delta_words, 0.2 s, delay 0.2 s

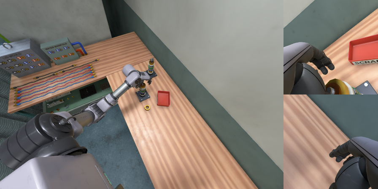R 374 778 -282, 0 100 0, 74 0 67, 96, tips 15 -12 123, 26 105 124, 5 106 125, -16 106 122, -40 102 103. L 23 698 458, -1 100 0, -89 0 -45, 68, tips 13 -2 124, 24 -85 126, 5 -85 125, -11 -40 66, -27 -38 59. Base. Head 48 62. Camera 879, 0 89 47, 100 0 0

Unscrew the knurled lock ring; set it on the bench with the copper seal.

R right 1 tipaway 0 L left 15 up 5 near 5 tipaway 1 cw 1 tipright 2 close 7t504492500i500500500m500501500r500500500l500500500 B500500500 E499500
